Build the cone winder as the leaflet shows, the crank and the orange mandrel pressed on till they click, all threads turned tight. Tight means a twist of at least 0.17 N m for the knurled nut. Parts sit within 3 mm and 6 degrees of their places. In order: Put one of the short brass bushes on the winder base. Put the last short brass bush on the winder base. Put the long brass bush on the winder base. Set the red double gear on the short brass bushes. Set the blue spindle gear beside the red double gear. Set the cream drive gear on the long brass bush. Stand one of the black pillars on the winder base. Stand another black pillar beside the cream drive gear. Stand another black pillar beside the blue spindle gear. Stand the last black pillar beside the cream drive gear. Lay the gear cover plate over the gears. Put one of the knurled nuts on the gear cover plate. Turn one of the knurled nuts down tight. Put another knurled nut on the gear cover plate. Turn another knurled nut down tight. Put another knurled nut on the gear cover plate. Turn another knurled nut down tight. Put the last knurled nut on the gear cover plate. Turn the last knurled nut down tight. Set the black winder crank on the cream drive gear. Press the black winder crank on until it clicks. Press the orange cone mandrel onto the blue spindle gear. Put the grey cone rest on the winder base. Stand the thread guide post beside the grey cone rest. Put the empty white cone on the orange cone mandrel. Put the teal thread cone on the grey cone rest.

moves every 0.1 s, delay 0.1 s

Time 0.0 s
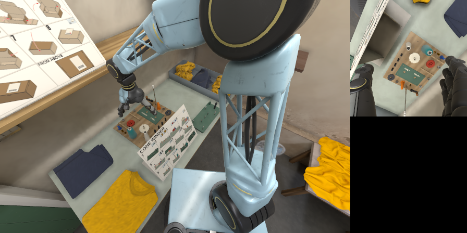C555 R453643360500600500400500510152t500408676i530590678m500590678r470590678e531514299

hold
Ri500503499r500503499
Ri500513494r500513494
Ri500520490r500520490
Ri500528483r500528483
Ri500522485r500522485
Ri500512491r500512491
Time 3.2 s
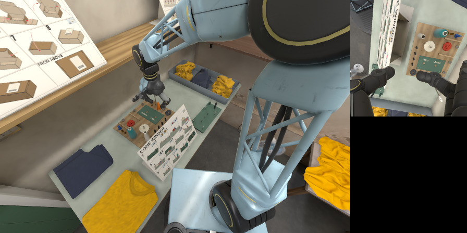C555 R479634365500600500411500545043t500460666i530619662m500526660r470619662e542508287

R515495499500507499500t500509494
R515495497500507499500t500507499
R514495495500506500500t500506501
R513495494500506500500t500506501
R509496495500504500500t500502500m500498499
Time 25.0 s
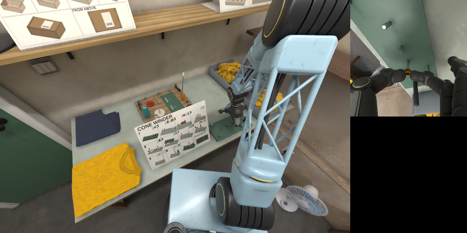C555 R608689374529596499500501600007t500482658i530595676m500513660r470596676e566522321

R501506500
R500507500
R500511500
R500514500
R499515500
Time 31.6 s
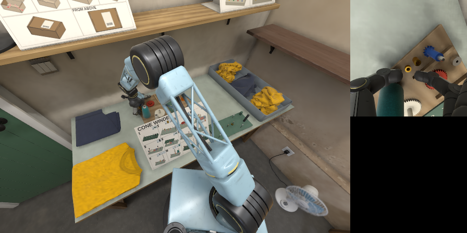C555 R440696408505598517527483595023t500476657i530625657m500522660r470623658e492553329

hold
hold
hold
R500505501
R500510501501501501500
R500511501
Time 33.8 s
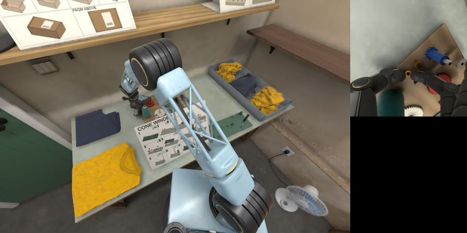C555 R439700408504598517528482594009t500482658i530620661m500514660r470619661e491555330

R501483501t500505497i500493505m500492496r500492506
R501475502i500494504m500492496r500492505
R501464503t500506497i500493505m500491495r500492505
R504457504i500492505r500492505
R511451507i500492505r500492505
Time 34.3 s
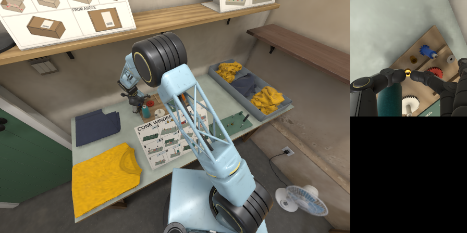C555 R440690409504598518528482594007t500482658i530610668m500513660r470609669e495549328

R517450510r500492505
R526454515i500496502r500492504
R534462517
R544477517i500497501r500496502
R550492514i500497501r500497501
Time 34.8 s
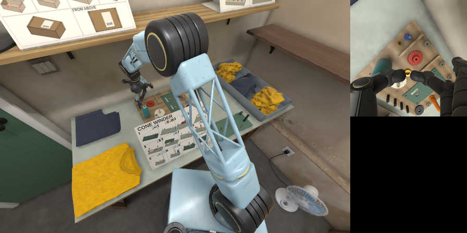C555 R450666415504598518528482594007t500482658i530601674m500513660r470598675e506538324

R554505507i500496502
R554510498i500495502
R554509488
R554508483
R553507481
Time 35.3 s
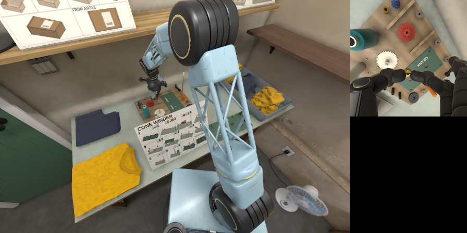C555 R477667416504598518528482594007t500482658i530595676m500513660r470594676e520531323

R553507480499500499500
R552508479
R551509478
R551509478
R552508479
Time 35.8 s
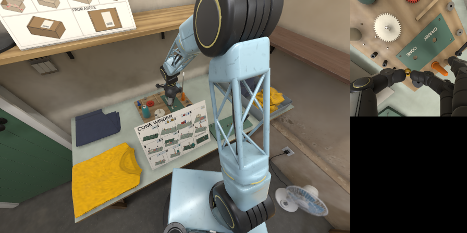C555 R504672406505598517528482594007t500482658i530594676m500513660r470595676e532523317

R553507484
R554505491
R555505501
R555505508e531500508
R555506509e531502510
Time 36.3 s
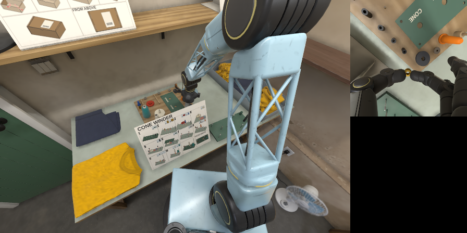C555 R532675399505598517528482594007t500482658i530594676m500513660r470594676e544519314

R556508505
R554509494
R551509483
R548507472500499500500
R545507466500498500500
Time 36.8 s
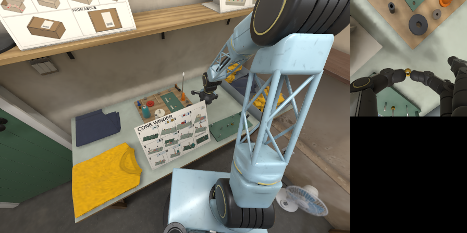C555 R560680398505598517528483594007t500482658i530594676m500513660r470595676e559520316

R543508464500496500500
R542508464500494500500
R543508465500493500500e526496486
R544507468500493500500e523497488
R540506473499493499500e523499490
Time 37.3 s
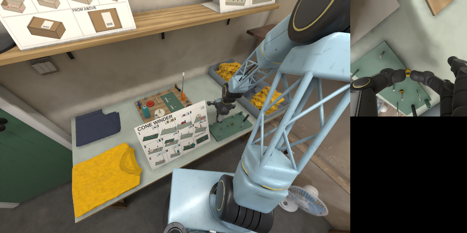C555 R582684380503598518520482596007t500482658i530594676m500513660r470595676e573517309

R534505479499495499500e523500491
R524506485499496500500e519502494
R516506490e514502498
R509506495500499500500e507502501
R504504498
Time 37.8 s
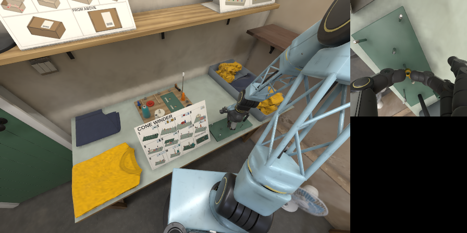C555 R598687369502599517511483598007t500482658i530594676m500513660r470595676e584517305

hold
R499501500
hold
hold
R500501500496500500500
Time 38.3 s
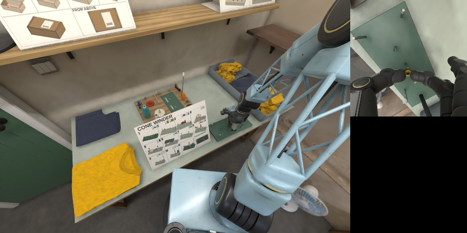C555 R599688369502598517511483598007t500482658i530594676m500513660r470595676e585517306

R500502501493500501500
R500504503492500501500
R501504501492500501500
R500504501494499500500
R499504500
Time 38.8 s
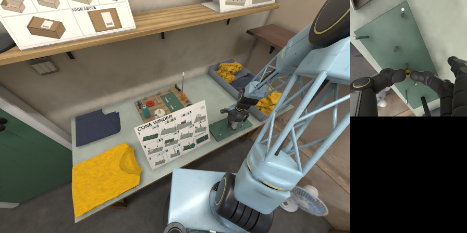C555 R599689369501600507511493599007t500482658i530594676m500513660r470595676e584519310

R500505500
R500505499
R500505500
R500506500
R500510500
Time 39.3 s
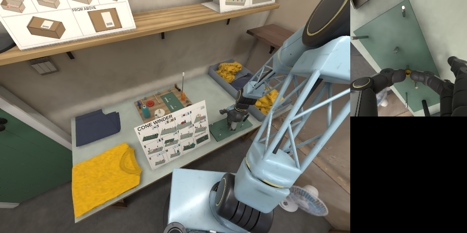C555 R599692369501600504510496599007t500482658i530594676m500513660r470595676e585521313

R500513500
R500512500
R500509500
R500507500
R500505500
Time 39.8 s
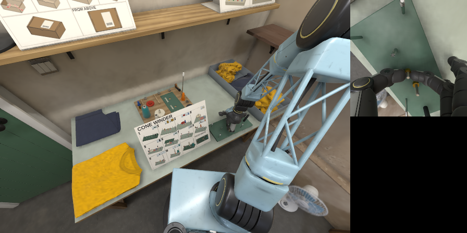C555 R599697369501600505510495599007t500482658i530594676m500513660r470595676e586524318

hold
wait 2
Rt500503499m500495498r500498501
Rt500501500m500499500r500499500
Rt500499500m500501500r500499500
Rr500499500
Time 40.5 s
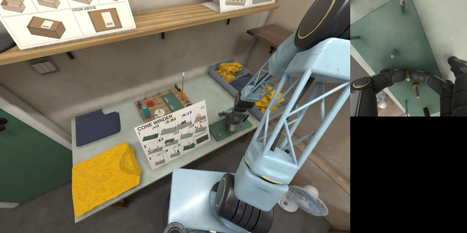C555 R599698369501600505510494599007t500482659i530594676m500513660r470598674e586525318

Rt500498500m500502500r500499501
Rt500498500m500502500
Rt500495500i500502499m500506500r500500501
Ri500515492m500507500r500507496
Ri500517491r500515491
Ri500517490m500503500r500521486
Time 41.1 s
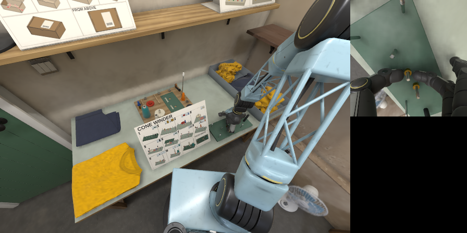C555 R599698369501600505510495599019t500478658i530602673m500519660r470603672e586525318

Ri500515489r500515490
Ri500513490r500511492
R500495499t500498500i500510492m500502500r500506495
R500487499t500498500
R494480503t500498500i500503498m500502500
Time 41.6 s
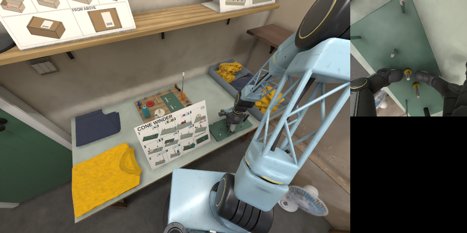C555 R599697369501600505510495599023t500476658i530623658m500522660r470624658e586524318

R485478508r500503497
R472480516
R461483522
R453488527
R450494529500500500500
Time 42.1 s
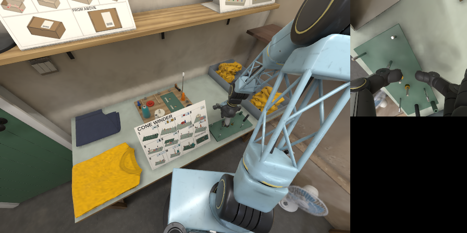C555 R586687377501600505510495599025t500475658i530625657m500523660r470622659e578520313

R450501528
R450506527
R449509525
R447510521
R446505516
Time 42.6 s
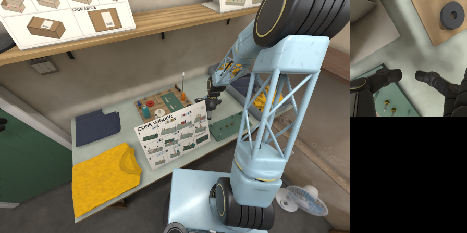C555 R560689391501600504511496599025t500475658i530625657m500523660r470622659e563523322

R445497512
R446489510501501500500
R447483512502503500500
R449483517503506500500
R450486523505509500500
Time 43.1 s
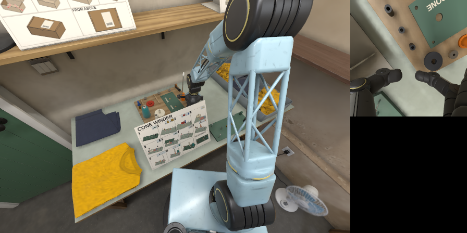C555 R532685398502600506514494599025t500475658i530625657m500523660r470622659e548525324

R450492527506511499500
R451496529506512499500
R451498530505510499500
R451498530505509499500
R449497527504506499500
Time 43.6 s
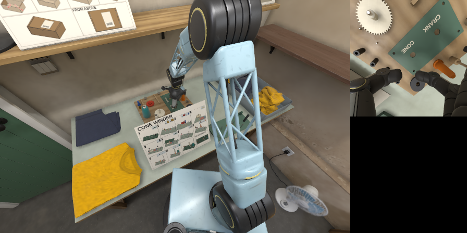C555 R507682413505599514532486594025t500475658i530625657m500523660r470622659e529530325

R447494522
R446493518
R445492513
R444494508
R443495502
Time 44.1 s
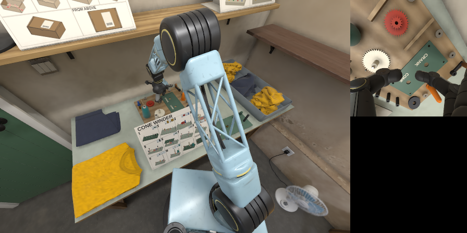C555 R479678423506599516535483592025t500475658i530625657m500523660r470622659e513538328

R444499495
R444502488
R447509484e474514496
R449515483
R456522486
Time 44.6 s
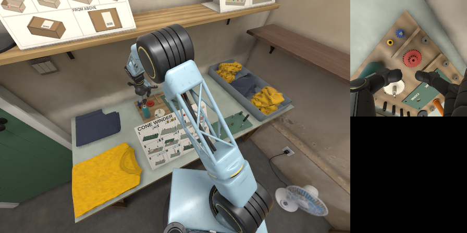C555 R450680419506598516535483592025t500475658i530625657m500523660r470622659e498546327

R465526489
R478526493
R488523496
R495517498
R498511499
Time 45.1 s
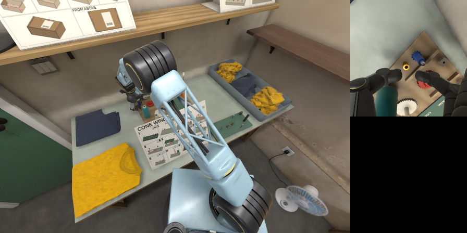C555 R436692414507598516535483592025t500475658i530625657m500523660r470622659e487556328

R500505500
hold
hold
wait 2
R500504500500501500500
R500509500
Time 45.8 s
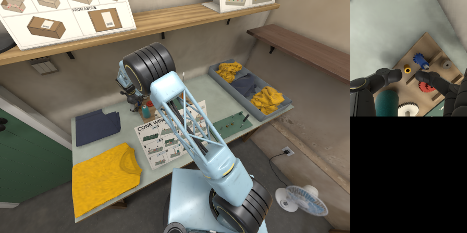C555 R436694414506598516535483592025t500475658i530625657m500523660r470622659e486557328

R500512499
R500511500
R500508500
R500505500
hold
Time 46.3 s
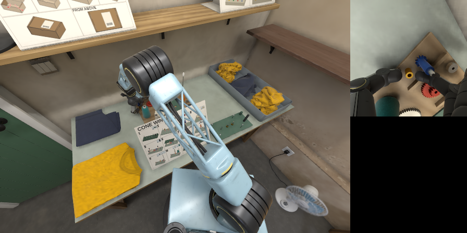C555 R435699414506598516536483592025t500475658i530625657m500523660r470622659e485560329

hold
Rt500502500m500498500r500503497
Rt500505500m500495500
Rt500505500m500495500
Rt500504500m500495500r500503497
Rt500503500m500495500
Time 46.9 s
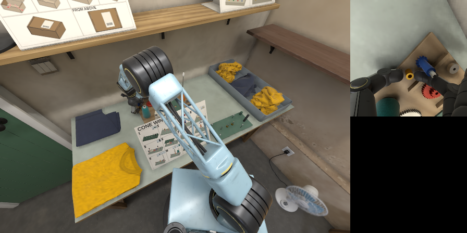C555 R435700414506598516536483592018t500478658i530625657m500520660r470622660e485560329

Rt500503500m500495500
Rt500503500m500495500
Rt500500499m500498499
Rt500501498i500498502m500495497r500501499
Rt500503497i500493506m500492495r500497502
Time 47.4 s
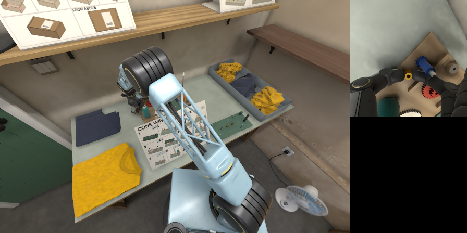C555 R435700414506598516536483592012t500481659i530625657m500516661r470621660e485560329

Rt500504497i500491508m500492495r500493505
R500496500t500506497i500491507m500492496r500493505
R501492500i500492506r500496503
R502486501i500493505r500499501
R505481503t500505498i500497502
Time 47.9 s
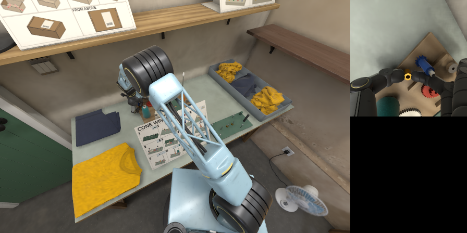C555 R436699414506598516536483592010t500481657i530612668m500514659r470608670e485560329

R511474507500499500500
R518469509500498500500
R527464511500496500500
R535463512500495500500
R543466511500494500500
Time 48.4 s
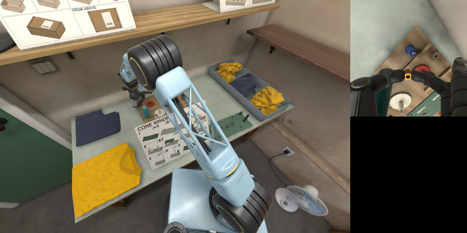C555 R443685418506598517533482593010t500481657i530606672m500514659r470609670e493551328

R547470508499493500500
R550475505499492500500
R553478503500492500500
R554481500500492500500
R554483497499492500500
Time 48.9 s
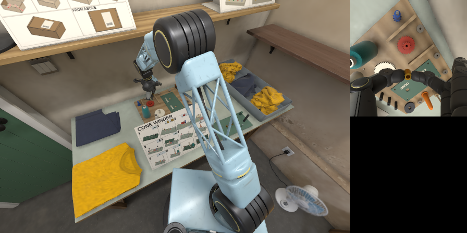C555 R467670421503598518521482596010t500481657i530606672m500514659r470609670e511537326

R555485496499492499500
R556487495499492499500
R556488494500492500500
R553490493500493500500
R533494495499495500500
